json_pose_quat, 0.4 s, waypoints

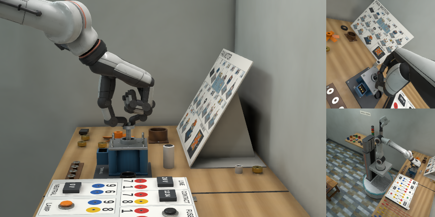R 550 140 115, 5 3 -100, 87 49 6, 0, tips 25 53 152, 27 81 154, 9 63 95, -14 59 85, -30 58 77. Base. Camera 672 -1045 390, -4 98 -19, 100 4 0
{"arm": {"position": [0.550, 0.140, 0.115], "rotation": [0.016, 0.503, 0.864, 0.025], "gripper": 0.000, "thumb": [0.025, 0.053, 0.152], "index": [0.027, 0.081, 0.154], "middle": [0.009, 0.063, 0.095], "ring": [-0.014, 0.059, 0.085], "little": [-0.030, 0.058, 0.077]}, "base": [0.000, 0.000, 0.000]}

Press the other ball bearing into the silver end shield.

{"arm": {"position": [0.548, 0.140, 0.086], "rotation": [0.007, 0.500, 0.866, 0.013], "thumb": [0.026, 0.062, 0.150], "index": [0.028, 0.072, 0.151], "middle": [0.009, 0.063, 0.094], "ring": [-0.014, 0.060, 0.082], "little": [-0.030, 0.058, 0.074]}}
